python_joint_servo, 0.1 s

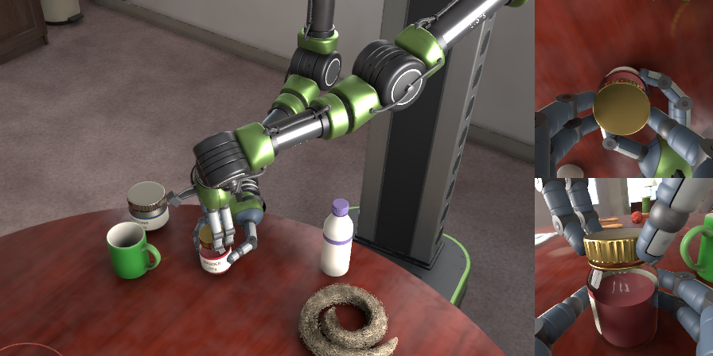R joints 4 -4 85 91 -48 -2, 636 -154 43, 99 8 -15, 8 -100 -1, 53, tips 0 -35 145, 12 35 146, -12 35 145. L joints -28 57 31 39 -93 83, 637 -153 97, 0 1 -100, -59 -81 0, 42, tips 0 29 144, 12 -33 147, -12 -28 146. Torso joints 566. Camera 1340 385 950, -66 -40 -63, -51 86 0
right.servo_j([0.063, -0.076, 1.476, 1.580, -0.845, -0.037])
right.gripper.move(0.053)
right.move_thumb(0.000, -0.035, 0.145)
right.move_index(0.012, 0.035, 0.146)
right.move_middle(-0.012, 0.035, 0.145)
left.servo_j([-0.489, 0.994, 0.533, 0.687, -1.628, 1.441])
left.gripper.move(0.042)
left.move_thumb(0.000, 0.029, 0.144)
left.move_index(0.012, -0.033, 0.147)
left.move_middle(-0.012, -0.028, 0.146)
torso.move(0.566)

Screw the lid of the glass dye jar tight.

right.servo_j([0.064, -0.076, 1.476, 1.574, -0.861, -0.044])
right.gripper.move(0.039)
right.move_thumb(0.000, -0.003, 0.134)
right.move_index(0.012, 0.007, 0.138)
right.move_middle(-0.012, 0.007, 0.138)
left.servo_j([-0.489, 0.961, 0.601, 0.695, -1.621, 1.493])
left.gripper.move(0.045)
left.move_thumb(0.000, 0.031, 0.144)
left.move_index(0.012, -0.035, 0.147)
left.move_middle(-0.012, -0.029, 0.146)
